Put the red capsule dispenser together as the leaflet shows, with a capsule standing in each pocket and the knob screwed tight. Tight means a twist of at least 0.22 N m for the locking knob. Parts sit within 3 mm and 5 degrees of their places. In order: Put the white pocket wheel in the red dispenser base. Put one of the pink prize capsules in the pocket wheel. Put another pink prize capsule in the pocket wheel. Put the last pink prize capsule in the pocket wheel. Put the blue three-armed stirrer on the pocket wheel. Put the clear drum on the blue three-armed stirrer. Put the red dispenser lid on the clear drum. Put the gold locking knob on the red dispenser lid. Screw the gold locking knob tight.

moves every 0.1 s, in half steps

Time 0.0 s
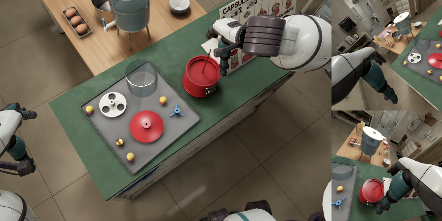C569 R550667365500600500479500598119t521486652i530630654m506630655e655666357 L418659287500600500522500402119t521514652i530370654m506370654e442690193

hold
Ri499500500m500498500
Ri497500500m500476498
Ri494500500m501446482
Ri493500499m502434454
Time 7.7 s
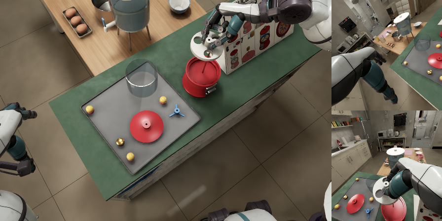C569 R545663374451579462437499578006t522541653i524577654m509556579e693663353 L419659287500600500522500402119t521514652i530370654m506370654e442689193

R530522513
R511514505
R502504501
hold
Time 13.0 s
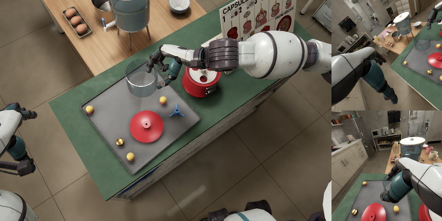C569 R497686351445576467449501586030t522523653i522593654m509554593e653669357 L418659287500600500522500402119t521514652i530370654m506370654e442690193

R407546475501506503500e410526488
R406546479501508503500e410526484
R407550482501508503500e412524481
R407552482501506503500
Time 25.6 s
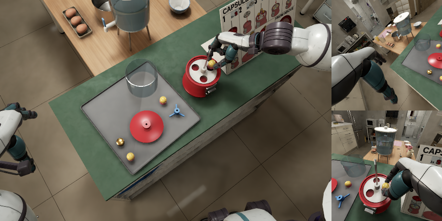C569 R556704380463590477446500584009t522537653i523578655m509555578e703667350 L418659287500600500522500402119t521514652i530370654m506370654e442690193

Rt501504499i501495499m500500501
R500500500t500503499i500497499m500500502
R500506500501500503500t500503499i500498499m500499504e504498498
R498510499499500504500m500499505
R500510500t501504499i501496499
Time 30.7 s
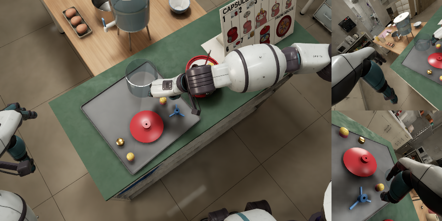C569 R507723351502597524400500510028t521524653i522591655m508554593e644660356 L418659287500600500522500402119t521513652i530370654m506370654e442690193

R496524499t500509500i501491500
R496528499t500510500i501490500
R497524501t500510500i500495500
R500516500t500503500i501495500
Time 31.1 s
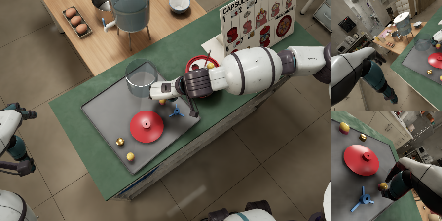C569 R506729351502597524400500510012t522536653i523582655m508555593e643663356 L418659287500600500522500402119t521514652i530370654m506370654e442690193

R500510500t500503500
R500504500t500500499
R500502500t500505499i500494499m500500498
Rt501509498i501490497m500499496
Ri501490497
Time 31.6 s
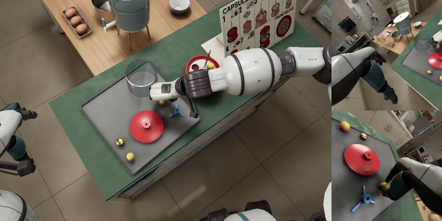C569 R506729351502597524400500510009t522537653i523578655m508554591e643664356 L418659287500600500522500402119t521514652i530370654m506370654e442690193

Rt501510498m500500496
Rm500500496
R500498500500502500500m500500496e500492500
R500488500500506500500m500500496e500486500
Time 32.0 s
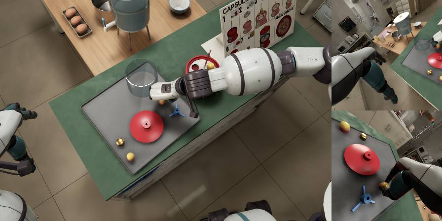C569 R506729351502597524401500510008t522537653i523578654m509554586e643663356 L418659287500600500522500402119t521514652i530370654m506370654e442690193

R500476500500512500500e494482498
R502462501500520500500t500508498i501492498m500500496e492476497
R503452502500528500500m500500496e489464495
R506450502500534500500t501507498i501493498
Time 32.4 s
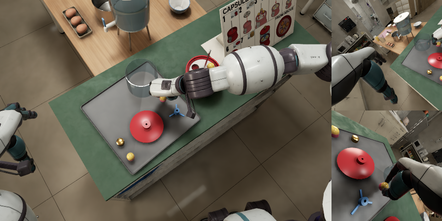C569 R507722351506597523403500525008t521538653i523578655m509554581e642658355 L418659287500600500522500402119t521514652i530370654m506370654e442690193

R511450502501536498500m500501498
R516454505501538498500
R519458508501538498500m500501499
R521460509501538498500t501509498i501491498e490464493
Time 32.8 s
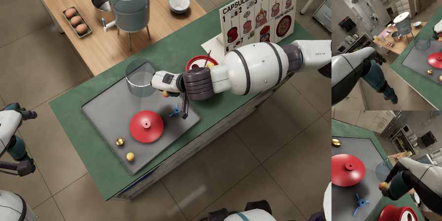C569 R510712352512597521414500551009t521537653i523578654m509555579e639651354 L418659287500600500522500402119t521514652i530370654m506370654e442690193

R521462509500538500500e487462491 Le499500502
R522464510501538498500t501510498e485464490
R522468510501538498500t501509498e487470491
R523468513501538498500t501508498i501492498e487472491
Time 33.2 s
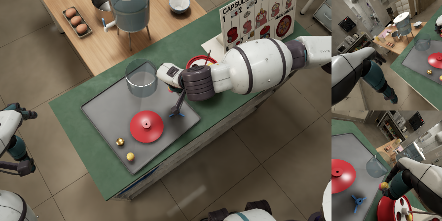C569 R515704354517597516432499573009t521538653i523578655m509556578e637644352 L418659287500600500522500402119t521514652i530370654m506370654e442690193

R526472515501538498500t501506498i501493498e487474491
R527474518499538497500t501505499i501494499e487476491
R526474519499538497500i501495499m500500501
R526478519501536498500i501494499
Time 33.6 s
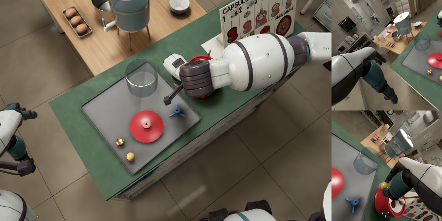C569 R521698357521597510455500589009t521537653i524578655m509556579e635639351 L418659287500600500522500402119t521514652i530370654m506370654e442690193

R527480520501536498500
R528482526501538498500t500504499i500495498m500500501
R527484528501538498500i500496499m500500502e491478492
R528488530499538497500t500502499i500498499m500499503e491456485
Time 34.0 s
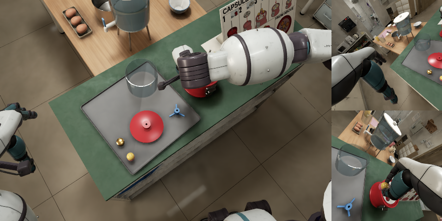C569 R527694362523597505482500598010t521537653i523578655m509555580e634636350 L418659287500600500522500402119t521514652i530370654m506370654e442690193

R527492535499538497500t501505499i501496499m500499503e491458485
R527496539501538498500i501494499m500500501e489472488
R527500542501538498500t501508498i501492498m500501499e490470486
R526510544500538500500t500509498i501491497m500501498e487484491
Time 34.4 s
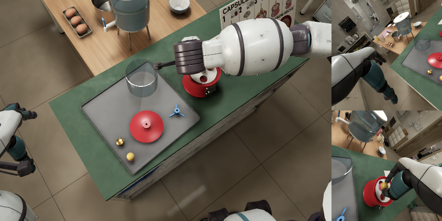C569 R534693370524597497511500599009t521537653i524578655m509555582e632629347 L418659287500600500522500402119t521514652i530370654m506370654e442690193

R522516543500536500500i501492498m500501497e488500497
R518528538501532498500t501507498e482500495
R514536533501528498500t501508498i501492498e481496492
R507536522501520498500e486504496
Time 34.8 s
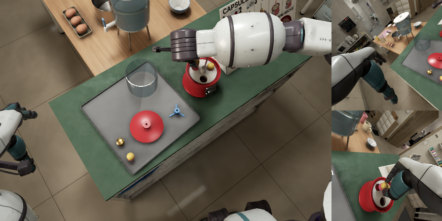C569 R538699378523597491535500594009t521538653i523578655m509556579e629628346 L418659287500600500522500402119t521514652i530370654m506370654e442690193

R502532508500512500500t501507499i501493498e490512501
R502518501
Rt501506499
Ri501494499
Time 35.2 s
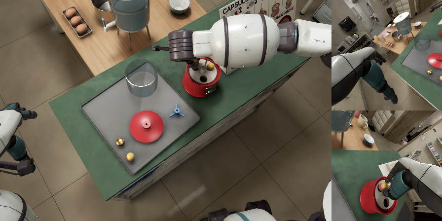C569 R538703379522597490540500591009t521537653i523578655m509556579e628630346 L418659287500600500522500402119t521514652i530370654m506370654e442690193

Rt501505499i501495499m500500501
R500502500t501504499i501496499m500499502
R501504498504500498500t501503499i500497499m500499503
R504508498505500496500t501502499i500498499m500499504
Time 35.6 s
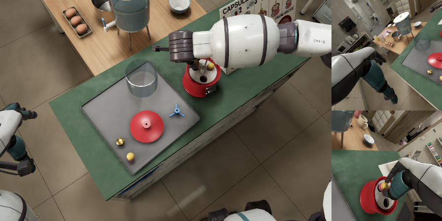C569 R539703379523597491540499592009t521537653i524578655m509555581e627630346 L418659287500600500522500402119t521514652i530370654m506370654e442690193

R502508497m500499504
R501508498t501505499i501495499m500500503
R500506500t501509498i501491498m500501500
R500506500t501510498i502490498m500501497
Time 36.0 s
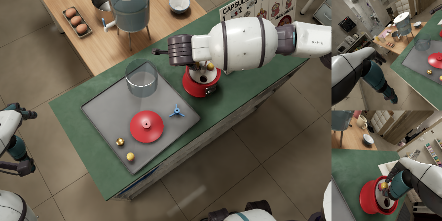C569 R539705379524597492540498592009t522537653i524578655m509555585e627631346 L418659287500600500522500402119t521514652i530370654m506370654e442690193

R500508500t501510498m500500496
R500512500i501491497m500500496
R500512500t500508499i500492498
R500510500t500506499i500494498m500501498
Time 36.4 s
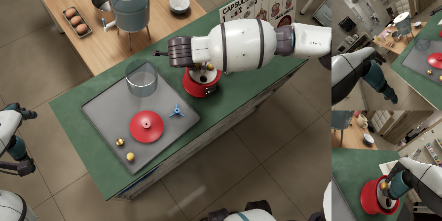C569 R539707379524597492540497592009t521538653i523578655m509555580e627632346 L418659287500600500522500402119t521514652i530370654m506370654e442690193

R502508501t501505499i501495499
R500506500t501504499i501496499m500500501
Rt501503499i501497499m500499504
R500502500t501502499i500498499m500499505
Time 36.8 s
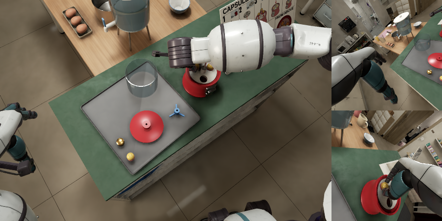C569 R539708379524597492540498592009t521537653i524579655m509555581e627633346 L418659287500600500522500402119t521514652i530370654m506370654e442690193

Rt501501500m500499505
Rt501504499i500495499
Rm500500501
R500500500t500502500i500499500m500500499
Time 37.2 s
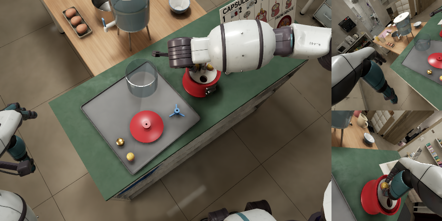C569 R539708379524597492540498592009t521537653i523578655m509554585e627633346 L418659287500600500522500402119t521514652i530370654m506370654e442690193

R500498500t500499500i500501500m500500498
Ri500501500
R500498500t500499500i500501500
R500496500t500499500i500501500
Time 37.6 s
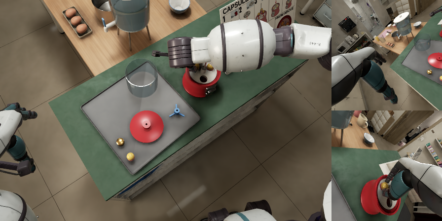C569 R539708379524597492540498592011t521536653i523580655m509554583e627633346 L418659287500600500522500402119t521514652i530370654m506370654e442690193

R500494500t500497500i500503500
R500482500500494500500t500493500i499507500m500500503
R499468497500488500500t500490500i498510500m500499504
R493450488500482500500t500491500i498509500m500498505e511464491
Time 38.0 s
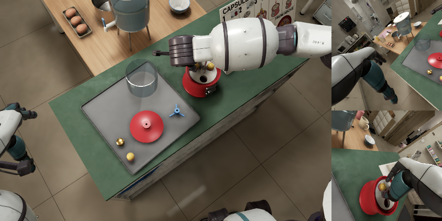C569 R539704379524597493536498593021t521529653i522587655m509554586e628630346 L418659287500600500522500402119t521514652i530370654m506370654e442690193

R482442476500474500500i499505500m500499504e510460488
R468452457500468500500m500501505e503466488
R458472444499466502500e493476488
R454488439499464502500e488484490
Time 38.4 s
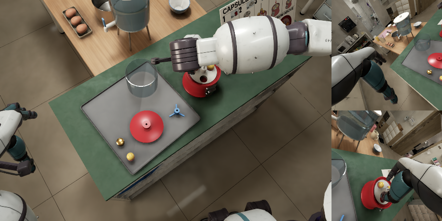C569 R533694371525597499514498599028t521524653i522592655m509554592e629623343 L418659287500600500522500402119t521514652i530370654m506370654e442690193

R455498441500462500500
R458502444499464502500
R460506445499464502500
R461508446497464501500
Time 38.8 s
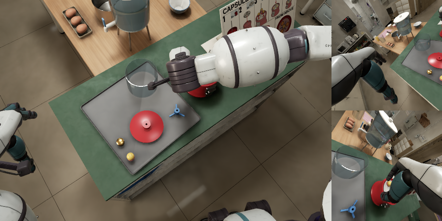C569 R523694358524597506486497599029t521524653i522592655m509554592e626622342 L418659287500600500522500402119t521513652i530370654m506370654e442690193

R463510447497464501500e496536514
R465512448499464502500e497538515
R465514451499464502500e493544514
R465512451497464501500e496550517
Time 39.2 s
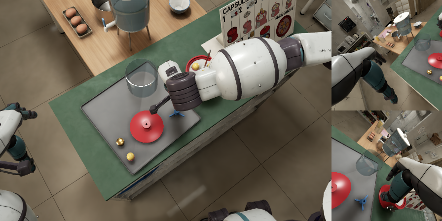C569 R515696347522597512460498592029t521524653i522592655m509554592e625629344 L418659287500600500522500402119t521514652i530370654m506370654e442690193

R465514451497464501500e495538511
R467516452499464502500
R468516450500462500500
R468516450500462500500
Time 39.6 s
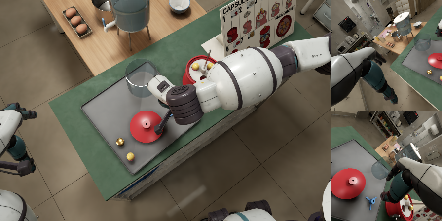C569 R507700337519597517436499577029t521524653i522592655m509554592e623635346 L418659287500600500522500402119t521514652i530370654m506370654e442690193

R467516452499464502500
R469518453497464501500e492516502
R469520453497464501500e488514500
R468520450497464501500
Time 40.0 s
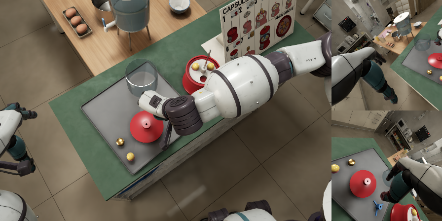C569 R500703326514597521417499556029t521524653i522592655m509554592e620638346 L418659287500600500522500402119t521514652i530370654m506370654e442690193

R466522449499464502500
R466522449499464502500
R465524448497464501500
R464526445497464501500e479520496
